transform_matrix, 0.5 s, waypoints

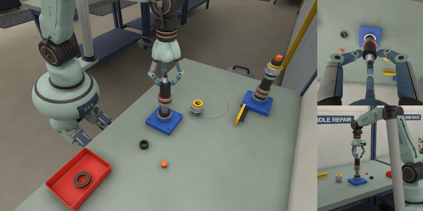R 473 23 222, 0 1 -100, 46 89 0, 40, tips 0 -28 146, 24 14 146, -24 14 146. Base. Camera 708 -458 597, -35 64 -68, 88 48 0
matrix: -0.886 0.463 -0.003 0.473 0.463 0.886 0.005 0.023 0.005 0.003 -1.000 0.222; gripper: 0.040; thumb: 0.000 -0.028 0.146; index: 0.024 0.014 0.146; middle: -0.024 0.014 0.146
base: 0.000 0.000 0.000

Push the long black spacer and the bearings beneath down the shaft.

matrix: -0.886 0.463 -0.003 0.473 0.463 0.886 0.005 0.023 0.005 0.003 -1.000 0.221; gripper: 0.026; thumb: 0.000 -0.022 0.146; index: 0.018 0.010 0.146; middle: -0.017 0.010 0.146
